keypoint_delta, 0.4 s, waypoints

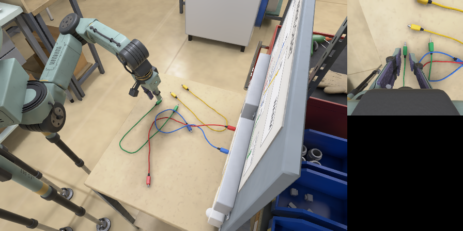R -102 653 581, 15 97 19, 80 0 -60, 20. Base. Camera 716, -4 81 59, 100 4 0

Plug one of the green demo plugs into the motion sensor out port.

R502540503493501494492502493 B500500500
